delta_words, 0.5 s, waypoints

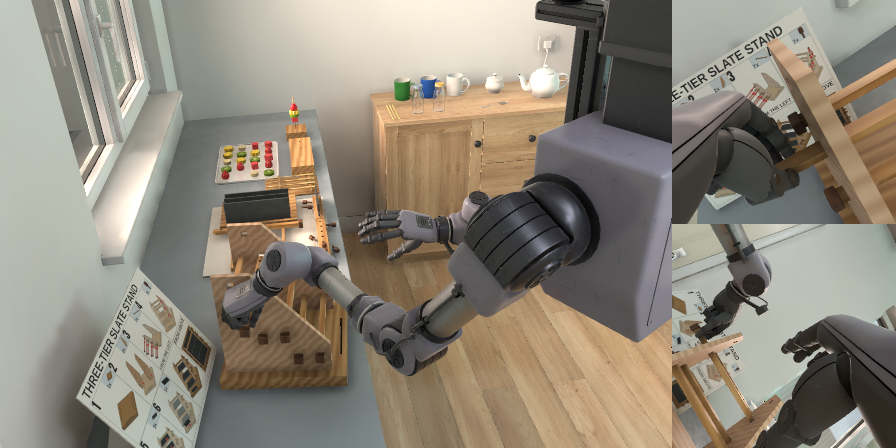R 53 798 1268, -84 51 17, -54 -75 -38, 96, tips 15 -12 123, 26 105 124, 5 106 125, -16 106 122, -40 102 103. L -246 871 1103, -2 99 17, 100 3 -2, 8, tips 15 -36 124, 22 -59 125, 5 -59 125, -12 -43 55, -28 -40 51. Base. Camera 1083, -3 50 87, 100 6 0

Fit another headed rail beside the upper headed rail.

R right 0t500500500i500500500r500500500 L right 1 away 17 close 8t506467484i498519491m500515493r500500500l500501500 B500500500
